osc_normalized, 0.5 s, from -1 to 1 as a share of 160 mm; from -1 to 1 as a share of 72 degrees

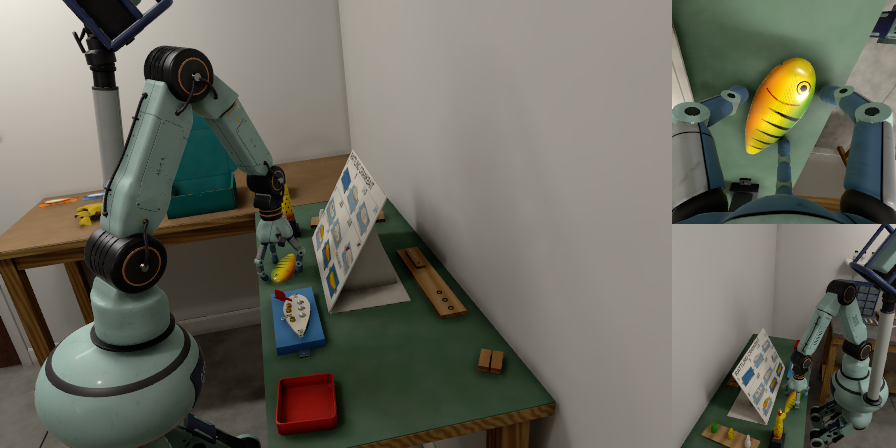R 270 238 14, -1 0 -100, -93 38 1, 89, tips 0 -53 147, 45 26 147, -46 26 146. Base. Camera 238 -938 625, 15 91 -40, 97 -21 -10

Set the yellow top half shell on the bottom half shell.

[0.001, 0.002, -0.001, 0.002, 0.000, 0.007, 0.20, 0.000, 0.097, 0.001, -0.080, -0.049, -0.001, 0.082, -0.048, -0.004, 0.000, 0.000, 0.000]
